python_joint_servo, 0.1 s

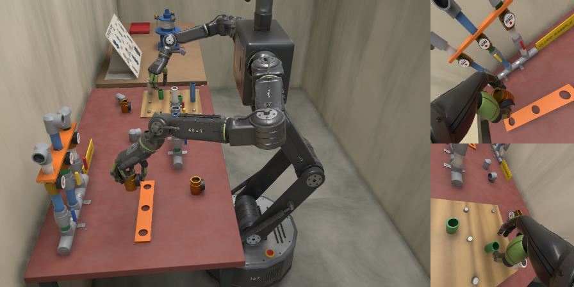R joints 20 78 -34 93 107 -51 -53, 425 -408 866, 0 1 -100, 65 76 1, 43, tips 15 18 124, 24 76 125, 6 76 125, -10 40 66, -22 39 59. L joints 82 82 -90 105 68 -49 32, 485 419 952, 0 0 -100, -100 0 0, 44, tips 15 -18 124, 24 -77 126, 6 -78 125, -10 -42 56, -22 -41 51. Torso joints 441. Base. Camera 331 1327 1702, -9 -82 -57, -100 10 2
right.servo_j([0.343, 1.354, -0.587, 1.615, 1.875, -0.890, -0.932])
right.gripper.move(0.043)
right.move_thumb(0.015, 0.018, 0.124)
right.move_index(0.024, 0.076, 0.125)
right.move_middle(0.006, 0.076, 0.125)
right.move_ring(-0.010, 0.040, 0.066)
right.move_little(-0.022, 0.039, 0.059)
left.servo_j([1.425, 1.429, -1.577, 1.832, 1.186, -0.849, 0.554])
left.gripper.move(0.044)
left.move_thumb(0.015, -0.018, 0.124)
left.move_index(0.024, -0.077, 0.126)
left.move_middle(0.006, -0.078, 0.125)
left.move_ring(-0.010, -0.042, 0.056)
left.move_little(-0.022, -0.041, 0.051)
torso.move(0.441)
base.move(0.000, 0.000, 0.000)

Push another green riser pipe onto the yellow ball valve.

right.move_little(-0.021, 0.039, 0.059)
left.servo_j([1.439, 1.408, -1.538, 1.989, 1.105, -0.965, 0.733])
left.gripper.move(0.029)
left.move_thumb(0.016, -0.031, 0.122)
left.move_index(0.023, -0.072, 0.125)
left.move_middle(0.006, -0.072, 0.123)
left.move_ring(-0.011, -0.043, 0.055)
left.move_little(-0.021, -0.041, 0.051)
